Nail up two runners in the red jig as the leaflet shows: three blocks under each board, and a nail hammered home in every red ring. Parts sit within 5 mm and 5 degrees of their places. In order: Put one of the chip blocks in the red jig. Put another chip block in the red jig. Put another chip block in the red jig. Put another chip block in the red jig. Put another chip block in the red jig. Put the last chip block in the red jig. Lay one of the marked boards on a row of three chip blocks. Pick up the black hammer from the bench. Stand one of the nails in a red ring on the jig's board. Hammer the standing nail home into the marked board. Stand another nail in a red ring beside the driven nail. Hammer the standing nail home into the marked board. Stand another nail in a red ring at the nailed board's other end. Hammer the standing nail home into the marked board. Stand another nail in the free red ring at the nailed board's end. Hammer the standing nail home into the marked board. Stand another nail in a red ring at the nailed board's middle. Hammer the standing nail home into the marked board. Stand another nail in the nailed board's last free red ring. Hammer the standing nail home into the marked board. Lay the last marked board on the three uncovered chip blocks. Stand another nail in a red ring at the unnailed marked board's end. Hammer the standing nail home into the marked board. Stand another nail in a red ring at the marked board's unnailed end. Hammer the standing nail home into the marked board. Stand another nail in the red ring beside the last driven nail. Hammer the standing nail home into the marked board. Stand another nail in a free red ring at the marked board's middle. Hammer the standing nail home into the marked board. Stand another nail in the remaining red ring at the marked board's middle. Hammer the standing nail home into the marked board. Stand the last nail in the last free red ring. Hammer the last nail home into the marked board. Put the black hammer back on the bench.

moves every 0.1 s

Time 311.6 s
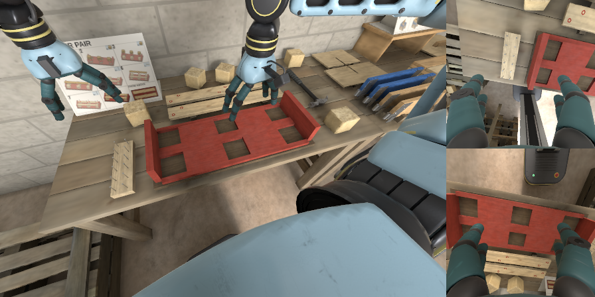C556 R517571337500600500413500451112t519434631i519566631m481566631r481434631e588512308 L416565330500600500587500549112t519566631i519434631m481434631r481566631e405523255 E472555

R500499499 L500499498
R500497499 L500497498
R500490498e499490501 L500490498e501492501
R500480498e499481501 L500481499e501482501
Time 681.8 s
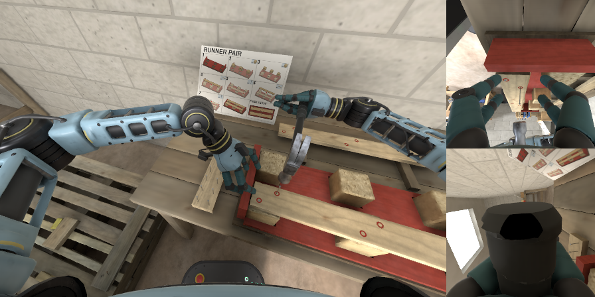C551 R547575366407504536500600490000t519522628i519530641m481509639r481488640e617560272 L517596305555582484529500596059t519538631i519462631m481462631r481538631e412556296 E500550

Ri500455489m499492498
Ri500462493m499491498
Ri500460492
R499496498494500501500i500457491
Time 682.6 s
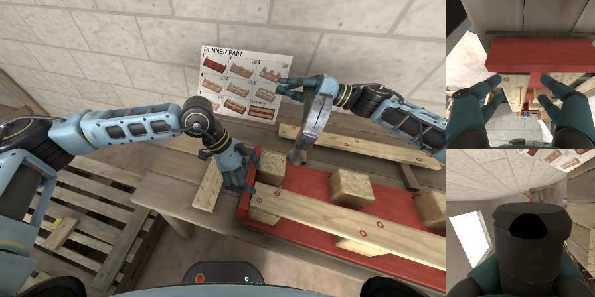C551 R545564365407498536493599487000t519523627i519534641m481506638r481488640e619557272 L517596305555582484529500596059t519538631i519462631m481462631r481538631e413556297 E500550

R491612513533503486500i500468496m499493499e476551521
R495584509523503490500i500464495e482538513
R500493498496501501500i500460494m499499500e502496500
R504404485469498512500i500457493m500504501e519457487
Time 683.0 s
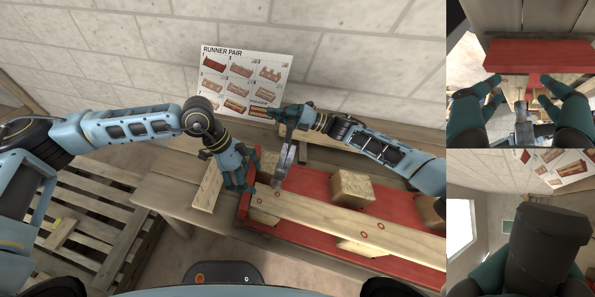C551 R543584367407497537499600505000t519525626i519536641m481504638r481487640e613568274 L517597305555582484529500596059t519538631i519462631m481462631r481538631e412555295 E500550

R504400484470497512500i500455492m500511502r500501500e518456487
R499494496498500500500i500461495m500501500e499499503
R494587509523502488500i500472498m500496499e480540517
R494597513527502488500i500468497e477544519
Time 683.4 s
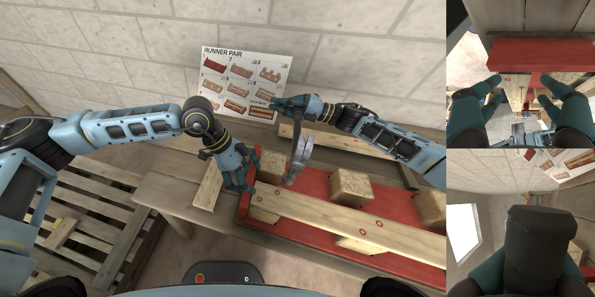C551 R544583368407498537500600506000t519525626i519536641m481511640r481488640e616564275 L517596306555582484529500596059t519538631i519462631m481462631r481538631e413556297 E500550

R498535505509501496500i500464496e491517507
R502438491480499507500i500461495e514471490
R505386482465498514500i500459495e522451484
R502451490486500505500i500456494e509479495
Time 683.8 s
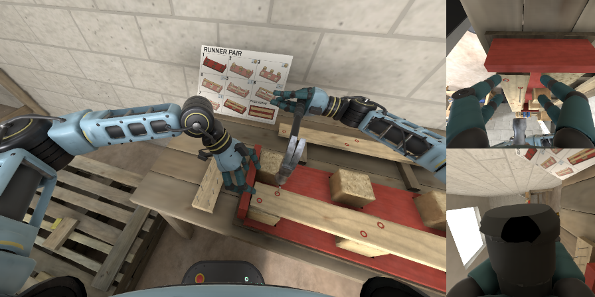C551 R544566365407497536492599489000t519525626i519536641m481517640r481487640e617561273 L517596305555582484529500596059t519538631i519462631m481462631r481538631e412556296 E500550

R496557505516502493500i500466497m500496500e486526512
R493604512528502487500i500464496m500497500e476545520
R496569509i500461495m500497500e483531513
R501473497491500503500i500458494m500499500e506487497
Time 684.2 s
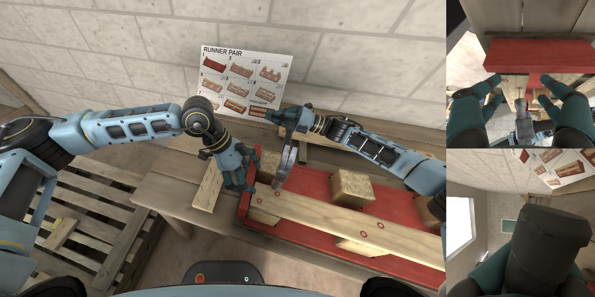C551 R543591368407497537501599511000t519525626i519536641m481512640r481487640e612570275 L517597305555582484529500596059t519538631i519462631m481462631r481538631e412556295 E500550

R505390484466498513500i500454492m500499500e522451485
R504413485474498510500i500452491m500499500e517461488
R498516499505501497500i500460494m500492499e495509505
R494596511527503487500i500468497m500491498e477545520
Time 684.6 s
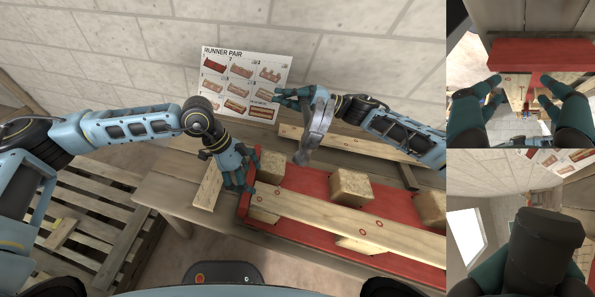C551 R545575367407498537497600497000t519525626i519536641m481512640r481487640e618560274 L517596306555582484529499596059t519538631i519462631m481462631r481538631e413556298 E500550

R494590512525502489500i500464496m500496499e478542517
R499531502506501496500i500461495m500501500e494511504
R505470490482500501500i500456494m500501500e512478493
R509447485473500503500i500453492r500501500e518465488
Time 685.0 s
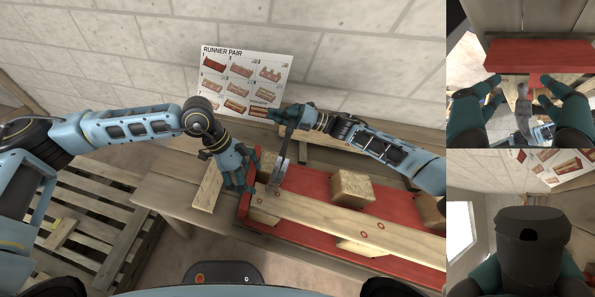C551 R544588367407500537502600505000t519525625i519537641m481512640r481487640e614567274 L517597305555582484529500596059t519538631i519462631m481462631r481538631e412555296 E500550

R507458488478499502500i500451491r500501500e512474491
R503480495i500449489m500492499e504487497
R500494499i500447489m500492499e499497503
Ri500444486m500491499e499498502
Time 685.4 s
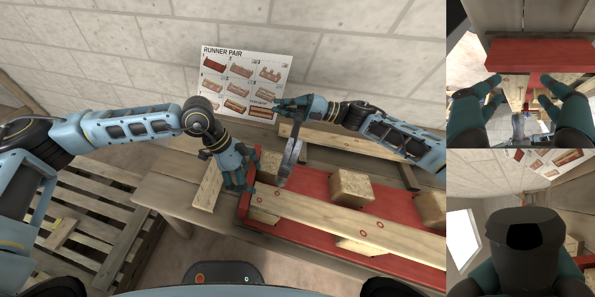C551 R546578366407504536501599489000t519524626i519535641m481518641r481488640e617561272 L517596305555582484529500596059t519538631i519462631m481462631r481538631e412556296 E500550

Ri500443485m500490498
Ri500440483m500488498
R499498498i500440482m500490498
R498480498493500504500m500491499
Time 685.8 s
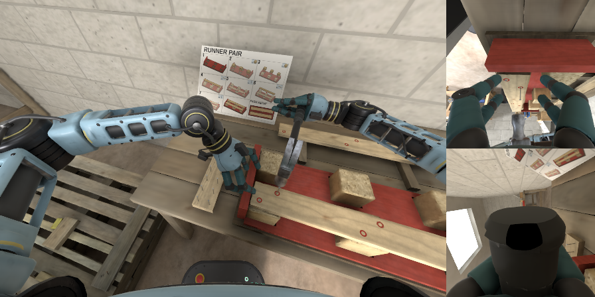C551 R546578366407504536500599490000t519523627i519533641m481515640r481488640e617561273 L517596305555582484529500596059t519538631i519462631m481462631r481538631e412556296 E500550

R496441495486500512500e504484498
R494450496493500512500i500441481m500490498e502490500
R491528505515501500500i500440481m500485497e489520511
R490601513532503488500i500441481m500485497e474549523
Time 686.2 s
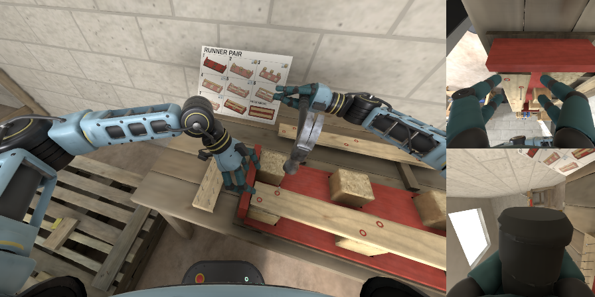C551 R545573367407496536494600496000t519523627i519532641m481508639r481488640e618560273 L517596306555582484529499596059t519538631i519462631m481462631r481538631e413556297 E500550

R493600512529503488500i500440481e474548521
R498533504508502496500i500441481e492516505
R503434490478499508500m500500499e516470490
R505387482464497514500m500501500e524450483
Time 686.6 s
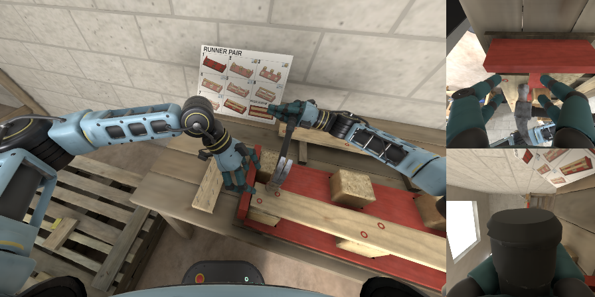C551 R544585368407496537498600507000t519523627i519532641m481507639r481488640e614567274 L517597305555582484529500596059t519538631i519462631m481462631r481538631e412555295 E500550

R501457491486499505500i500445484m500499500e509480494
R495564505516502491500i500467495m500496499e483528515
R494602513527503487500i500464494e474545522
R496562508516502493500i500461494m500502500e484527512
